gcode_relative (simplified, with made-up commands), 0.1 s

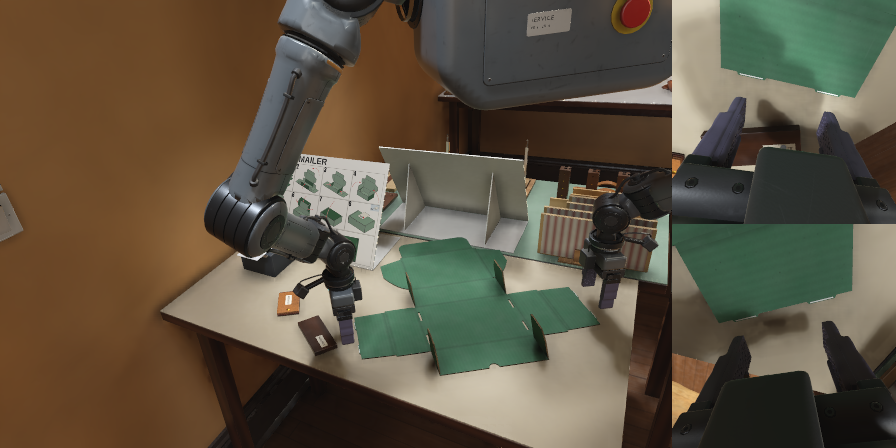R 209 -289 818, 0 0 -100, 100 -8 0, 73. L 224 301 818, 0 0 -100, -100 -3 0, 73. Base. Camera -652 327 1565, 88 -4 -48, -10 -99 -11

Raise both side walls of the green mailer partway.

T1 G91 G1 X0.6 Y0.1 Z-3.4
T2 G91 G1 X-0.4 Y-0.1 Z-3.5
